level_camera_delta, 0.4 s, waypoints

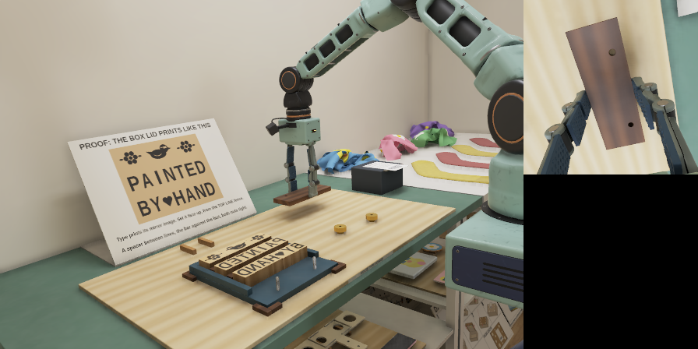R 84 301 1122, -1 100 0, -70 -1 72, 57. Base. Camera 379, -2 22 97, 100 8 0

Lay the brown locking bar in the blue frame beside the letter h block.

R488492421500570500492 B500500500
